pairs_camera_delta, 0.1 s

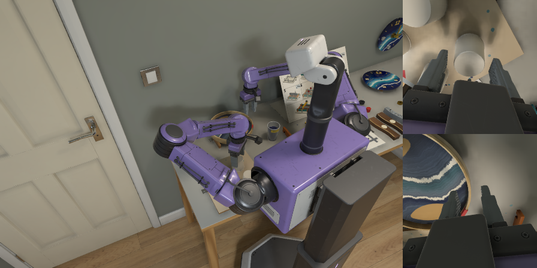R 251 -123 1440, 9 72 69, 90 -35 25, 36. L 165 110 1250, 10 72 69, 45 -65 61, 68. Base. Camera 1842, -10 -72 -69

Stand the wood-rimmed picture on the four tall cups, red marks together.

R: position x=+0 y=+0 z=-1 | L: position x=-17 y=-45 z=-9 rotation rx=+0.2 ry=+1.4 rz=+1.4 grip=-4
